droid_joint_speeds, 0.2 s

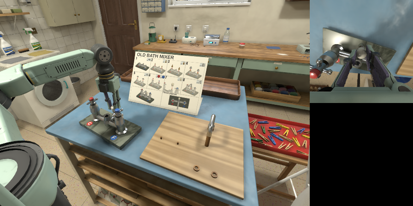R joints -75 104 81 104 75 95 -37, 673 172 103, 0 0 -100, 11 -99 0, 25. Torso joints 618. Base. Camera 216 -256 508, 76 35 -56, 40 -92 -4

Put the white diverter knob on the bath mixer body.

[0.00, -0.02, -0.02, 0.02, 0.01, 0.02, 0.24, 1.00, 0.000, 0.000, 0.000, 0.00]
